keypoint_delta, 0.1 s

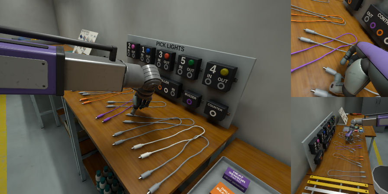R -31 361 554, -27 96 -5, 13 9 99, 10, tips 17 28 104, 17 68 106, 7 37 87, -9 31 78, -18 32 70. Base. Camera 390, 3 46 89, 100 -6 0

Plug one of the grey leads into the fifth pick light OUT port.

R491519503501500505500499496t500500500i499500500m500500500r500500499l501500500 B500500500
